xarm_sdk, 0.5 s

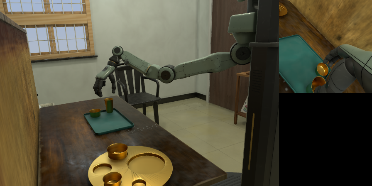R 520 617 863, -1 0 -100, -29 96 0, 76, tips 19 8 149, 31 104 150, 8 104 150, -13 48 79. Base. Camera -744 913 1185, 90 -36 -25, -39 -92 -5
arm.set_servo_cartesian([520.3, 616.9, 862.8, 180.0, -0.6, -163.1])
arm.set_gripper_position(563)
arm.move_thumb(19.5, 8.4, 148.9)
arm.move_index(30.9, 103.8, 150.4)
arm.move_middle(8.4, 103.9, 149.8)
arm.move_ring(-13.4, 48.2, 79.3)
base.move(0.0, 0.0, 0.0)

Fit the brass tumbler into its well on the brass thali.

arm.set_servo_cartesian([563.9, 606.1, 866.6, 179.9, 0.0, -163.6])
arm.set_gripper_position(564)
arm.move_thumb(19.5, 8.1, 148.9)
arm.move_index(30.9, 104.0, 150.4)
arm.move_middle(8.3, 104.0, 149.8)
arm.move_ring(-13.4, 48.7, 78.8)
base.move(-0.2, 0.0, 0.0)
